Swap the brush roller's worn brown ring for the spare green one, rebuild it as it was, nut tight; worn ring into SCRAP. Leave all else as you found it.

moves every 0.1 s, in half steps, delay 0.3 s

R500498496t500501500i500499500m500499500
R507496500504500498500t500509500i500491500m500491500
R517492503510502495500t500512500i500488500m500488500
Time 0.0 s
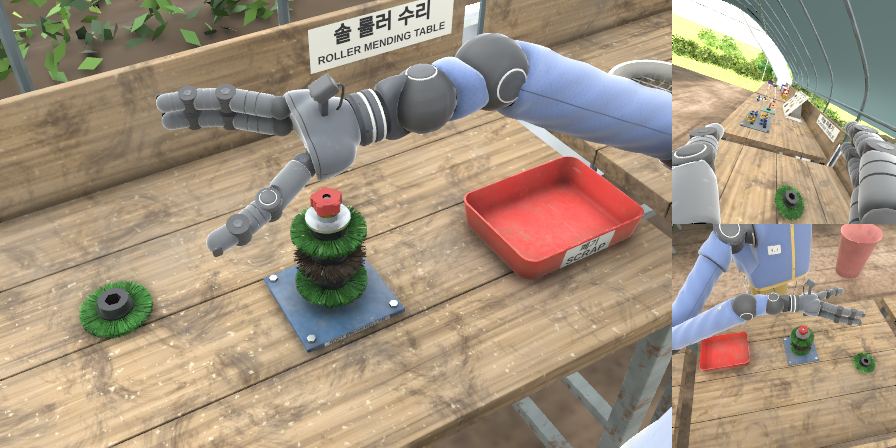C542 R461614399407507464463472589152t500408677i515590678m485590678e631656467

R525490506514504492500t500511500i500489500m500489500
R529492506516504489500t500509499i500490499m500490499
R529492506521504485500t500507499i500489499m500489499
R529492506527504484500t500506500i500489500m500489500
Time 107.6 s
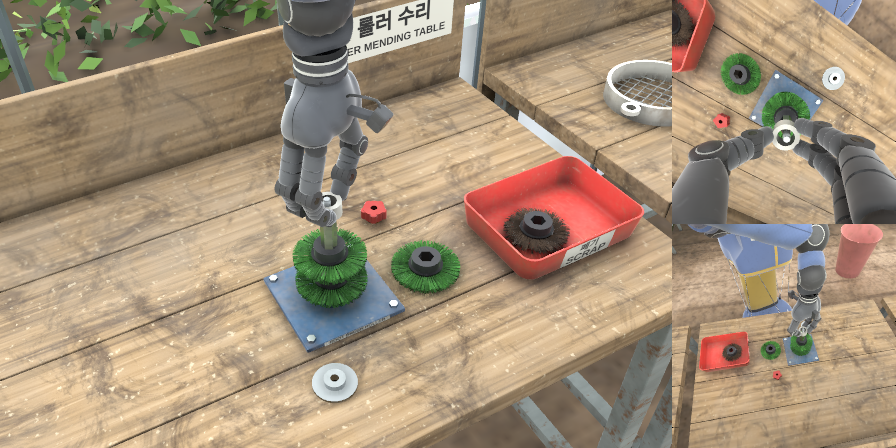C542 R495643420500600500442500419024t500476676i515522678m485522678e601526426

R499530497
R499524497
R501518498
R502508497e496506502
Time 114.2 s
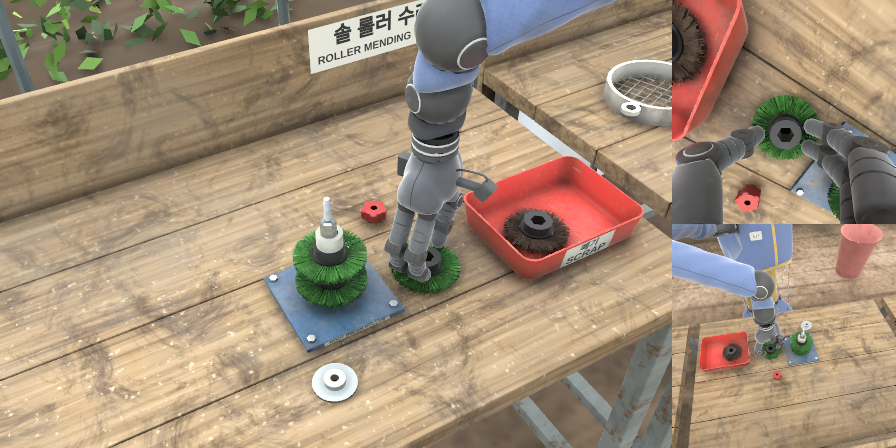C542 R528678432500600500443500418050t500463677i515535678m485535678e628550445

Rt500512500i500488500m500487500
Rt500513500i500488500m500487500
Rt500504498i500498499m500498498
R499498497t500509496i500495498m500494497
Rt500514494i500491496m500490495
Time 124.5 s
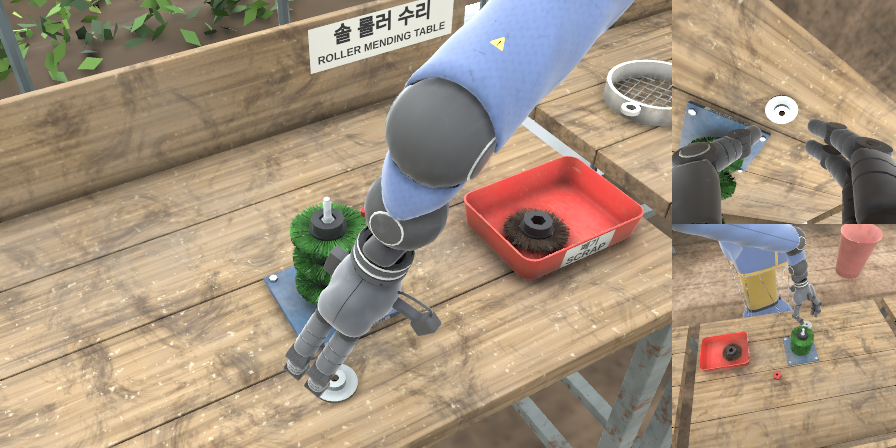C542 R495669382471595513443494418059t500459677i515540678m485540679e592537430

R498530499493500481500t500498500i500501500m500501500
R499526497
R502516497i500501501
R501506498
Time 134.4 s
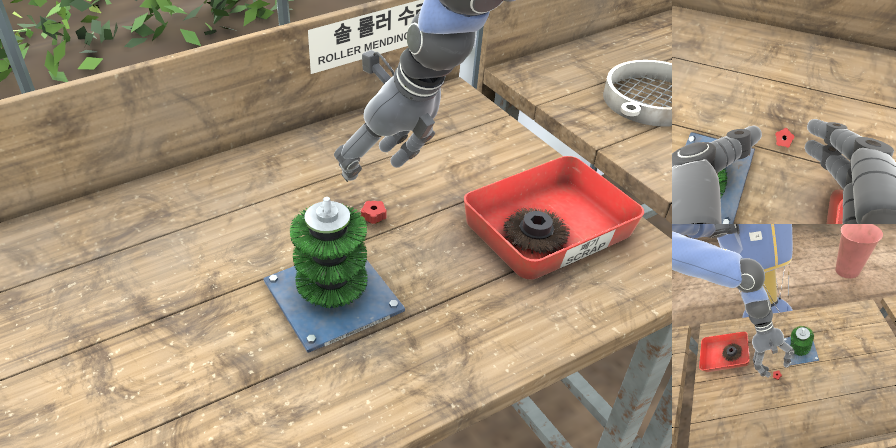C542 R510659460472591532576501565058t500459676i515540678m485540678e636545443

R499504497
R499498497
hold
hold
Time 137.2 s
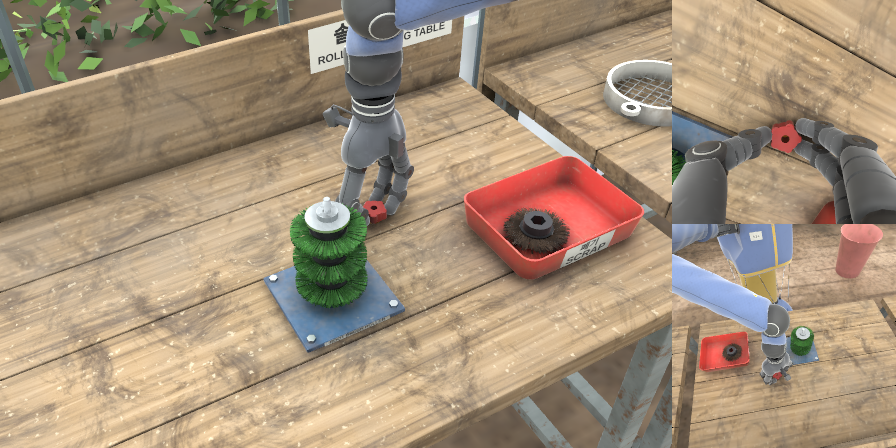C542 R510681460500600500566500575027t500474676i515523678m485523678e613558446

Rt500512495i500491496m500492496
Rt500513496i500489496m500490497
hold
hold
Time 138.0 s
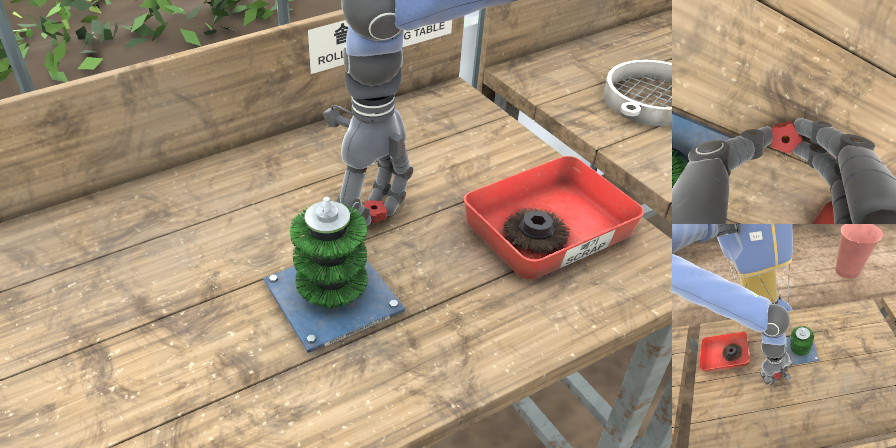C542 R510681460500600500566500575023t500476676i515522678m485521678e613558446

R498404492500484500500
R496394488501478498500
R492392479501472498500
R489396469501468498500e492434464
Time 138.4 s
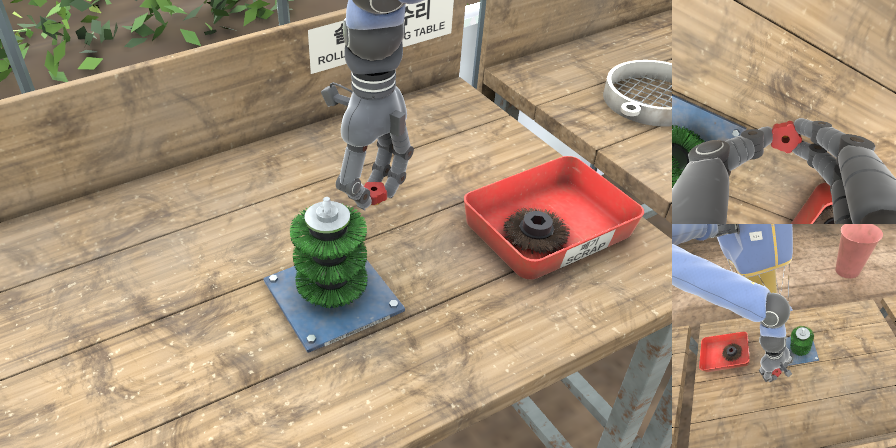C542 R510669459500600500563500578023t500476676i515522678m485521678e615551444

R485404460500466500500e484416450
R483410452498468499500e481422448
R478424441499470497500
R474444432501470498500
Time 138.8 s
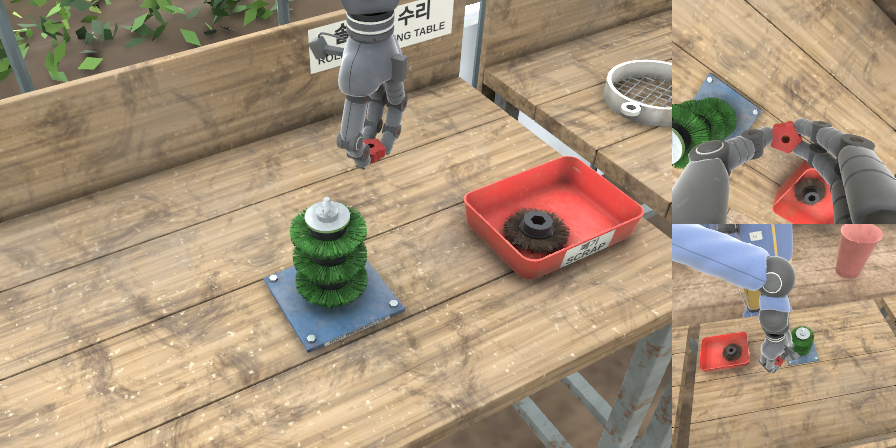C542 R509646456500600501546500589023t500476676i515522678m485521678e615537437

R470462423500472500500
R469476417498474499500
R467488416498478499500
R468502419500482500500
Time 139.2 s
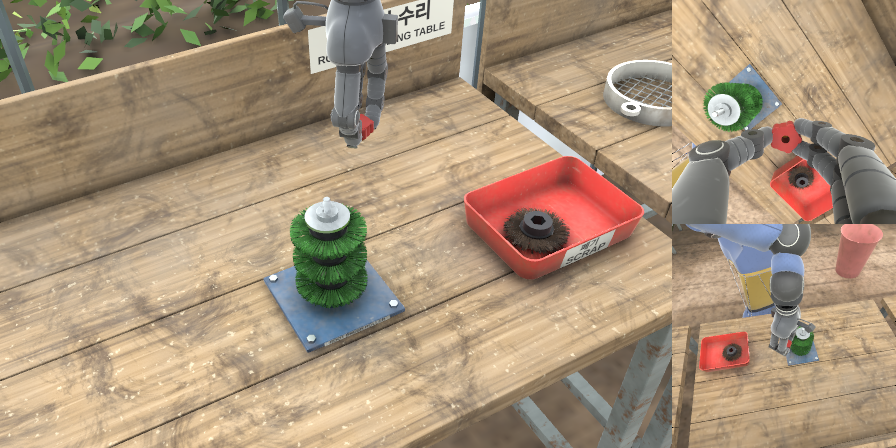C542 R505631445500600500526500597023t500476676i515522678m485521678e612523427

R476516436500488500500
R484524454500492500500
R491526473e487512506
R497522489e495512508
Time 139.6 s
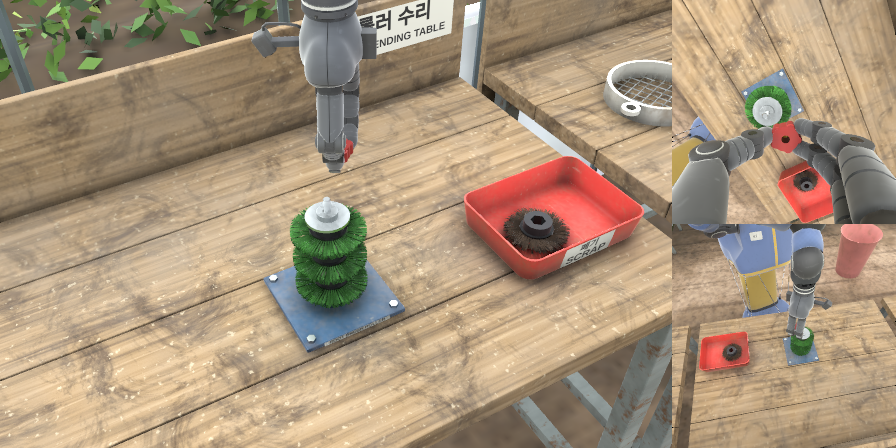C542 R497628426500600501506499600023t500476676i515522678m485521678e605519423

R500510496e499512509
R499502497499500502500e500508504
Re500506504
hold
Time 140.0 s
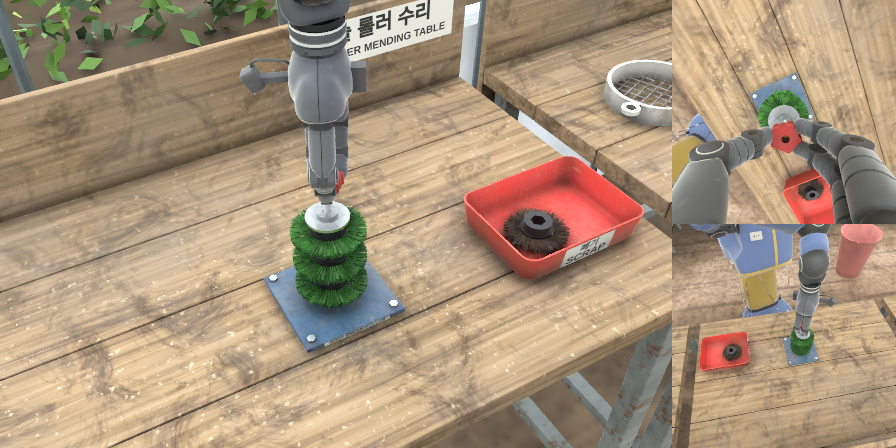C542 R494634420500600501503499600023t500476676i515522678m485521678e602521423

hold
hold
R499500494
R499502494
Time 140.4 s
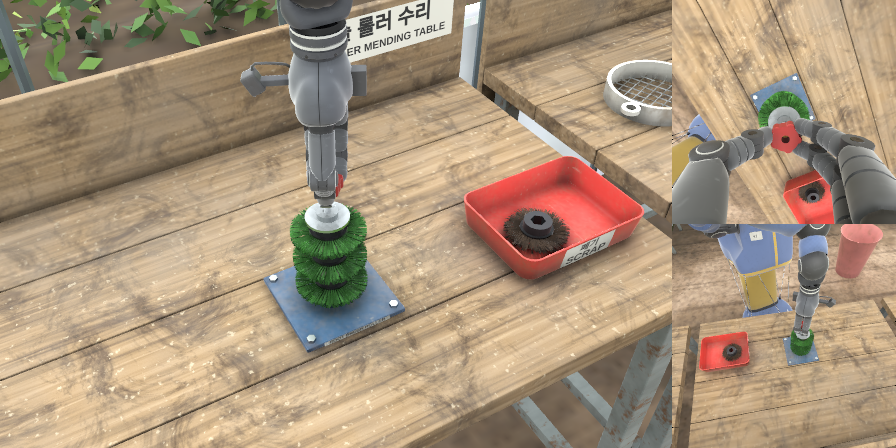C542 R494634420500600500503500600023t500476676i515522678m485521678e602521424

R498504496
R499504497
R499504497
R500506496
R500506496
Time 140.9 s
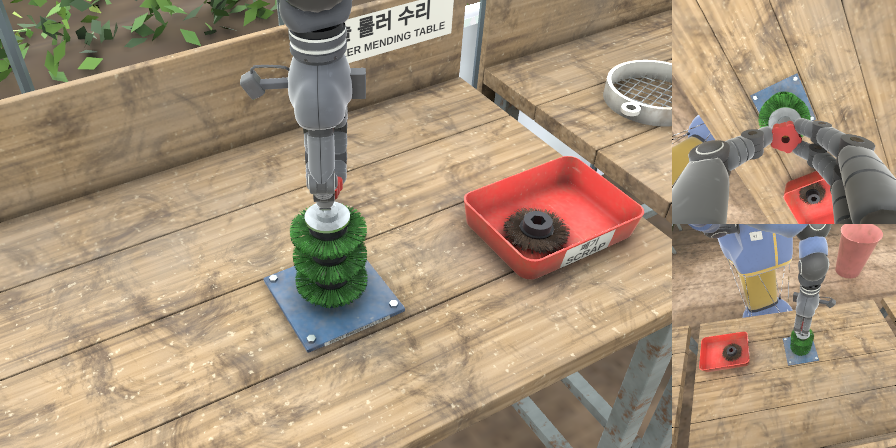C542 R494635419500600500503500600023t500476676i515522678m485521678e602522424

R501504498
hold
hold
R500498496
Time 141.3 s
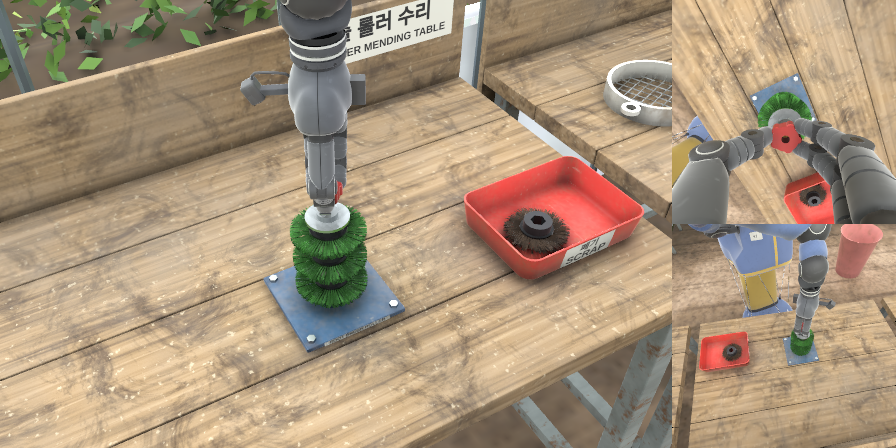C542 R494637419500600500503500600023t500476676i515522678m485521678e601523424

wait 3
R499502497
R499508497
R499512497
R499510497500506500500
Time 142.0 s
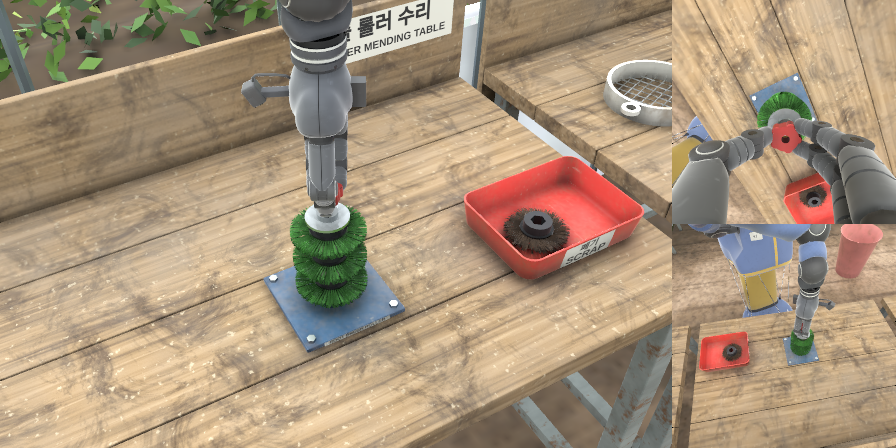C542 R494638419500600500503500600023t500476676i515522678m485521678e601523425

R499504497500542500500
R499502497500578500500
R499502497500594500500e497528517
R499502497500598500500
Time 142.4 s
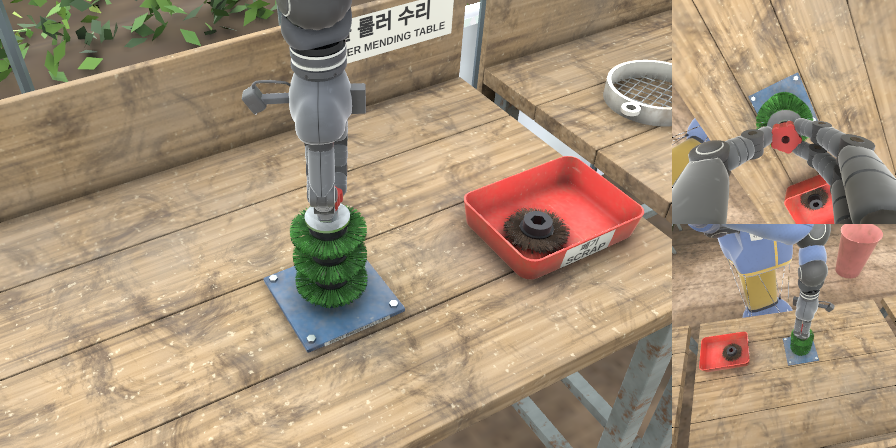C542 R494640419500600500504500600022t500477676i515522678m485521678e601525425

R499502497500598500500
R501502498500598500500
R501502498500598500500e499526516
R501502498500598500500
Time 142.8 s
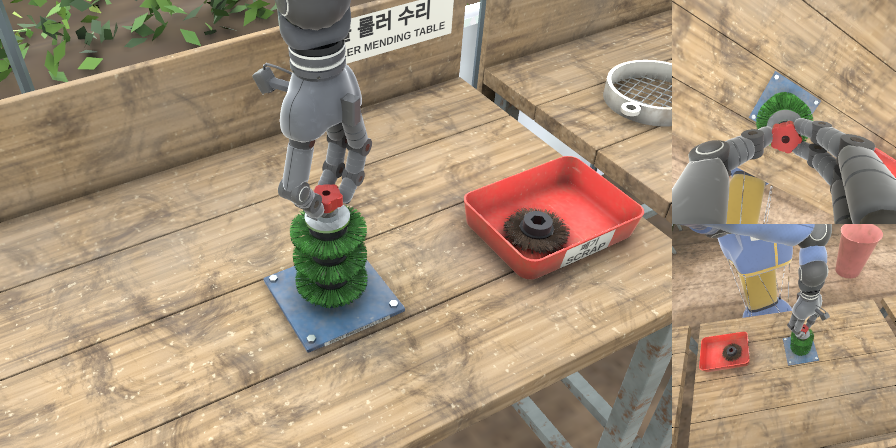C542 R494640419500600500564500576022t500477676i515522678m485521678e601529429

R501502498500598500500
R501502498500598500500e499526516
R501502498500596500500
R502502497500592500500e500514507
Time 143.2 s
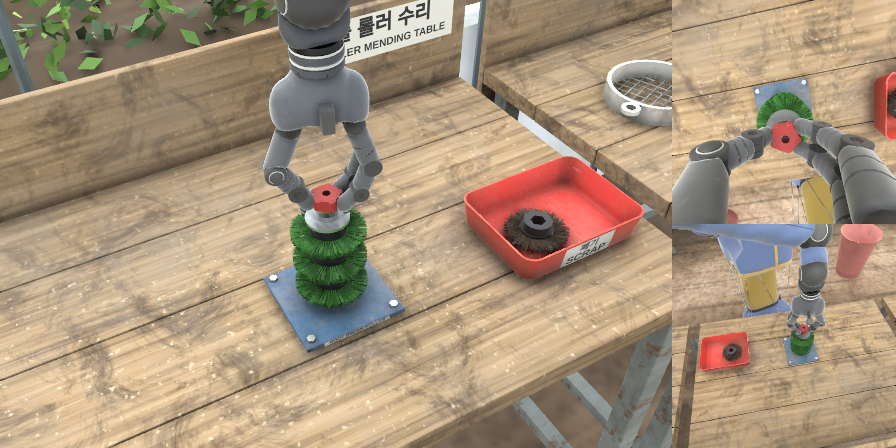C542 R494640420500600500599500513022t500476676i515521677m485521677e600535432

R502500497500590500500e500494496
R502500497500590500500e500498500
R502502497500594500500
R502502497500594500500e500508504
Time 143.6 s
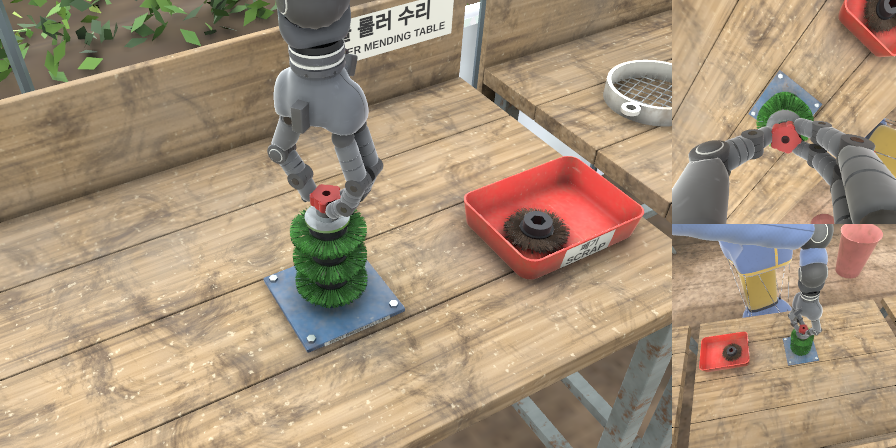C542 R494640420500600500583500444022t500476676i515521677m485521677e601538434

R502500497500590500500e501490494
R502500497500588500500
R502500497500586500500e499516509
R502500497500586500500
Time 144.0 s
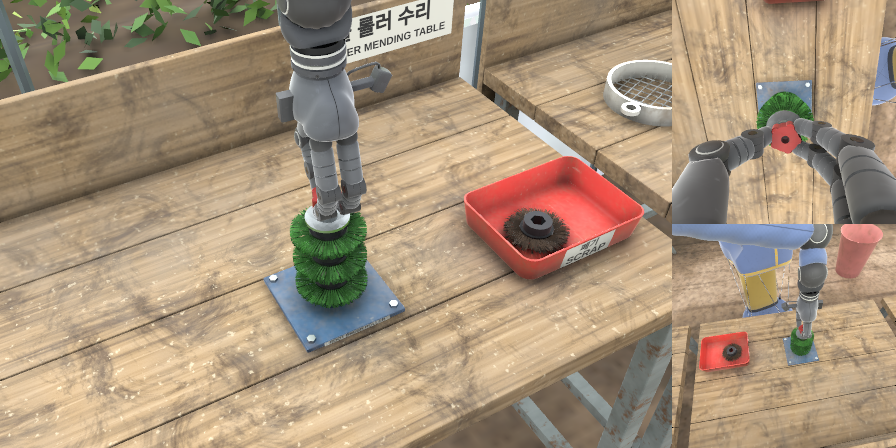C542 R494640420500600500527500404022t500476676i515521677m485521677e601538434

R500500496500586500500e501496498
R502500497499586502500e501488494
R500500496500586500500
R502500497500586500500
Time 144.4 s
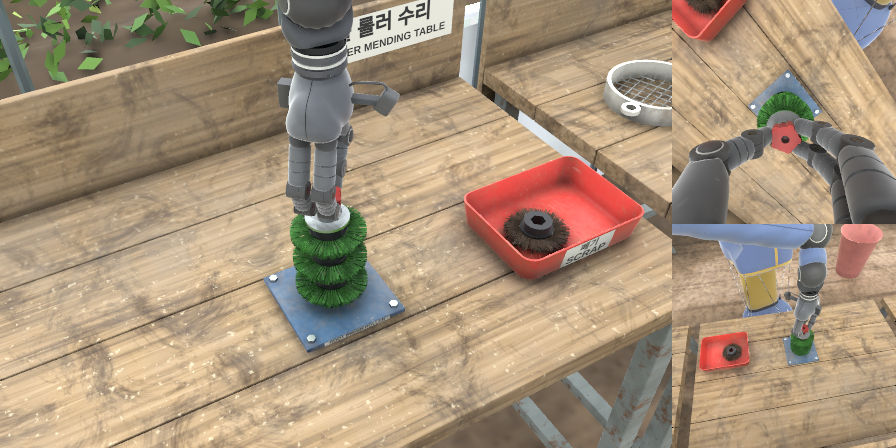C542 R494640420500600500462500407022t500476676i515521677m485521678e601539435

R500500496500586500500e500500500
R500500496500586500500e501486491
R500500496500592500500
R500500496499594502500e500520512
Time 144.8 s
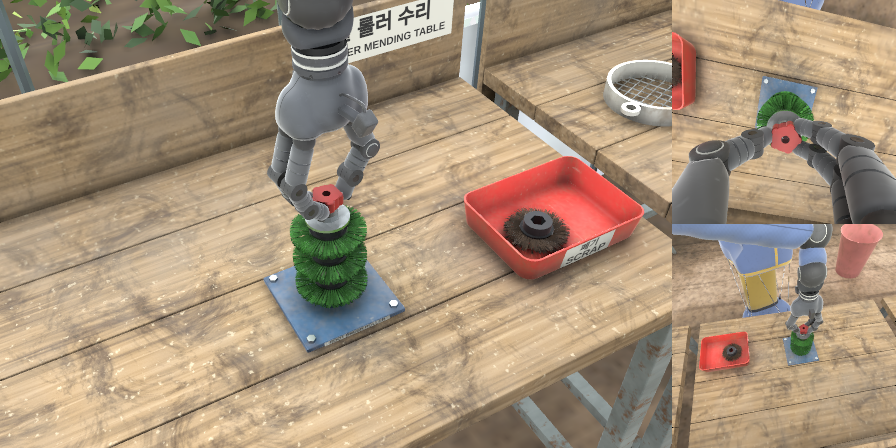C542 R495640420500600500414500450022t500476676i515521677m485521678e601539435

R499500497499592502500e500506504
R500500496500588500500e499490494
R500500496500562500500
R501500498500528500500
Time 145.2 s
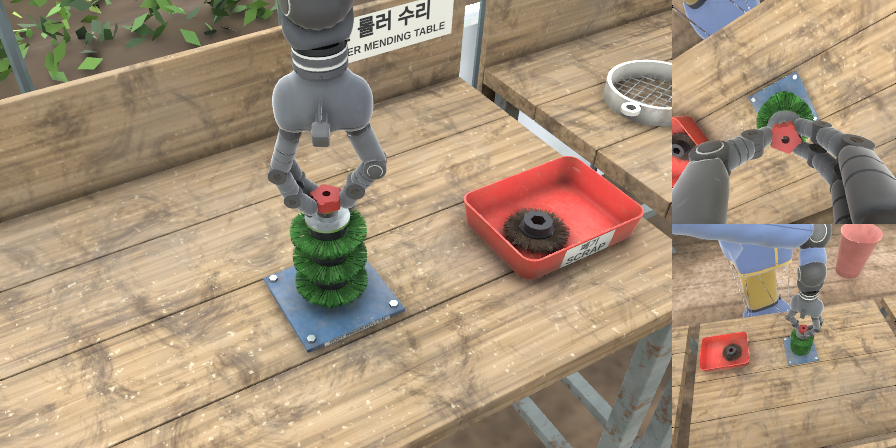C542 R495640420500600500401500516022t500477676i515521677m485521678e601538434

hold
hold
Rt500509497i500493498m500494498e499492494
R501500498500498500500t500503499i500498499m500498499
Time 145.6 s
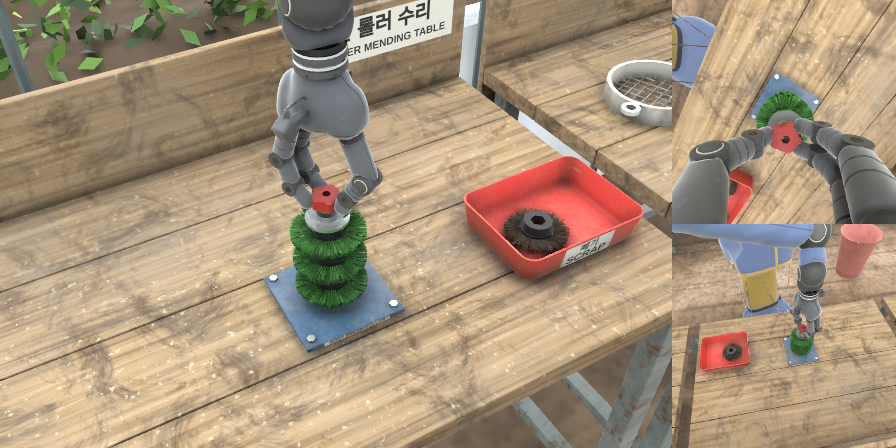C542 R494640419500600500419500558022t500477676i515522677m485521678e601537434

Rt500499500i500501500m500501500e499492494
R501500498502496501500t500497500i500502500m500502500
R501500498502492501500t500496500i500503500m500503500
R501498498500484500500t500496500i500504500m500505500
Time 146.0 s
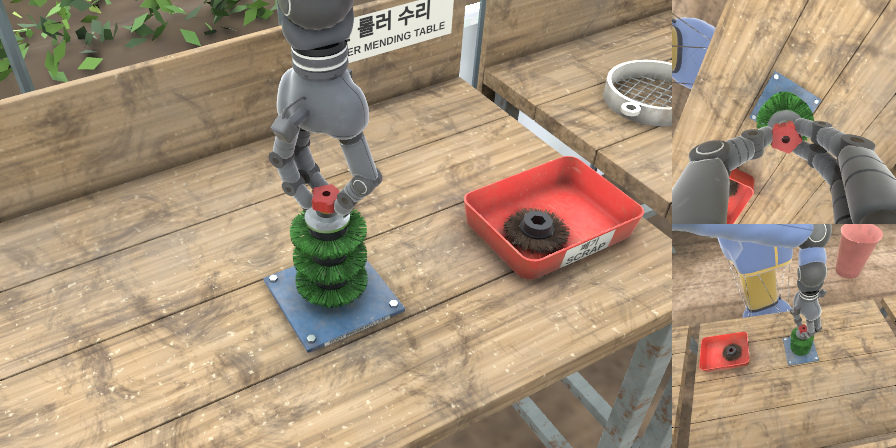C542 R495640419500600500419500558023t500477676i515522678m485522678e601535433

R499498497501452498500t500489500i500512500m500513500
R499496497501422498500t500491500i500513500e495486490
R499496497500410500500i500508500m500508500
R501496498500406500500e500480488
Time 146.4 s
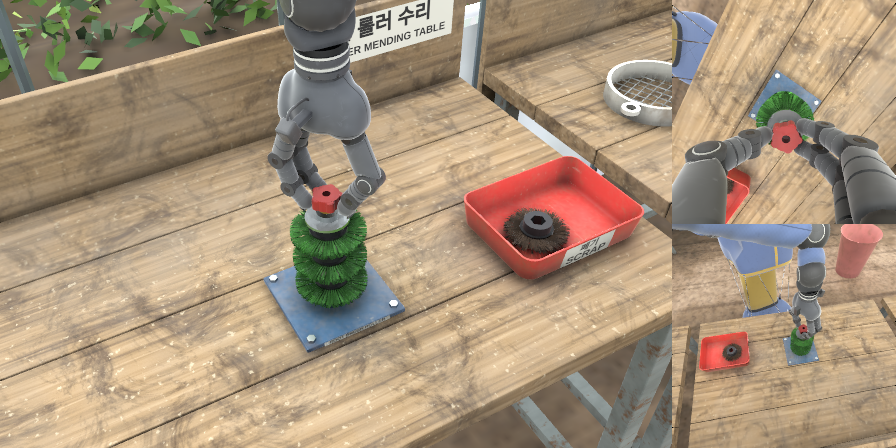C542 R495641420500600500415500553030t500472676i515526678m485524678e602534432

R501496498500404500500
R499496497501404498500e496478483
R498496499503404499500
R498496499502404501500e496478483
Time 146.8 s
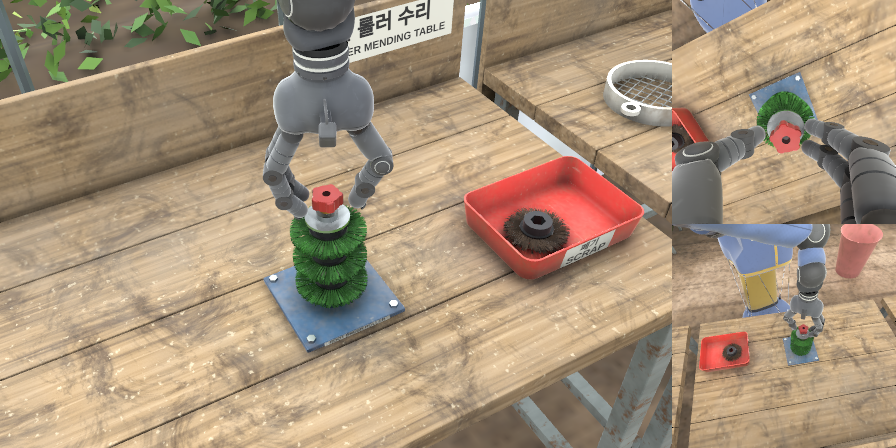C542 R495641420500600500400500490050t500464676i515536678m485535678e602530429

R499498497500402500500
R499496497500402500500e494476480
R499498497501402498500
R498496496501402498500
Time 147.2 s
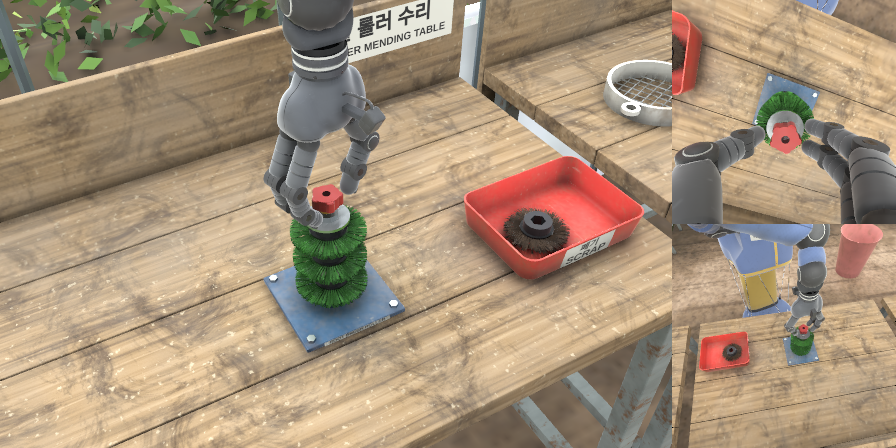C542 R495640420500600500433500426050t500464676i515536678m485535678e601524425

R498498496500402500500e492478479
R498496499500404500500
R499494497502404501500e494474475
R499496497502402501500
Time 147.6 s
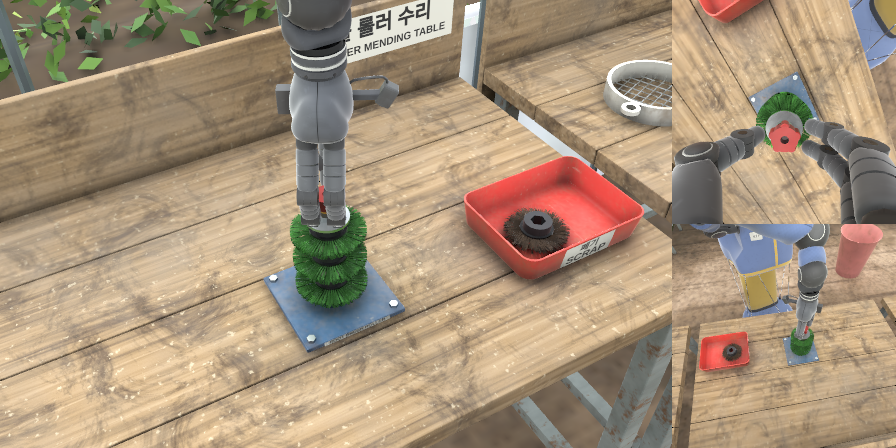C542 R494640420501600500503500400050t500464676i515536678m485535678e600518420

R500496496500402500500
R499498494500402500500e487476471
R498498496500400500500
R500496496501398498500
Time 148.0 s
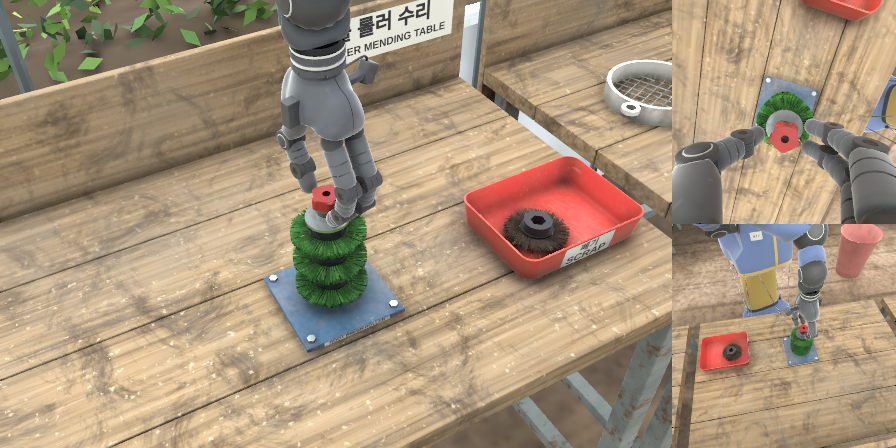C542 R494640420500600500570500429050t500464676i515536678m485535678e599512414

R500496496502398501500e486474465
R500498496500398500500
R500496496500398500500
R500498496500400500500
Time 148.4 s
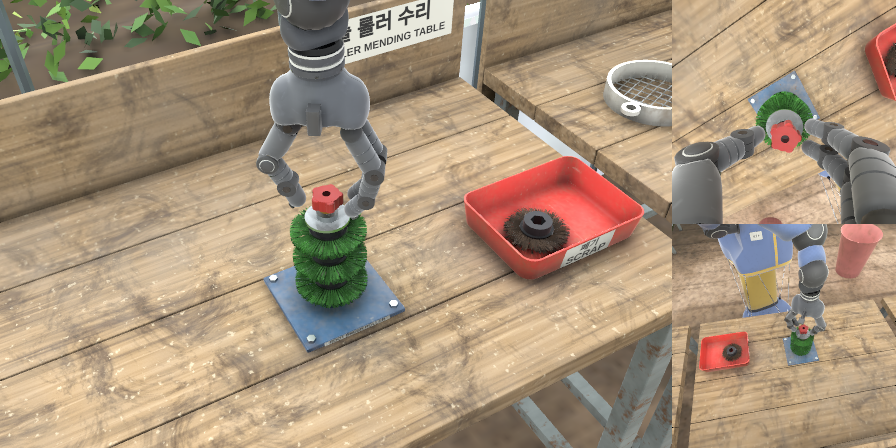C542 R494640420501600500600499498050t500464676i515536678m485535678e596506407

R502496497500402500500
R502496497500406500500e492494486
R499496497502432501500e498504503
R499498497502470501500
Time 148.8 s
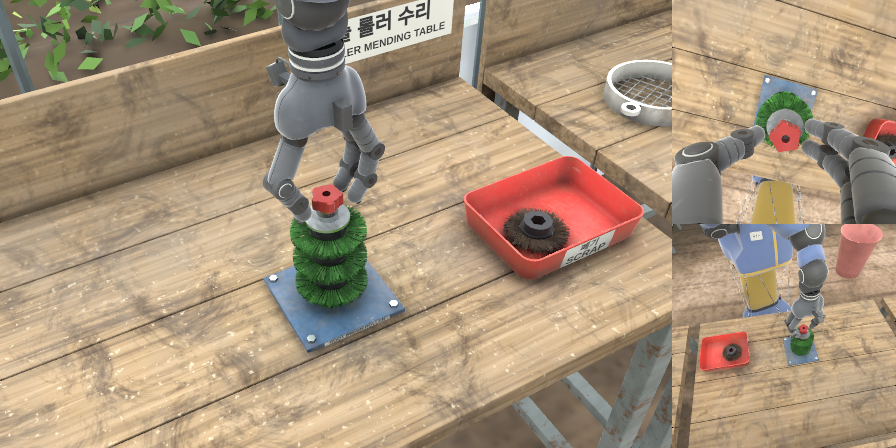C542 R494640419500600500572500569050t500464676i515536678m485535678e594500399

hold
hold
hold
Rt500508500i500491500m500491500e499510513
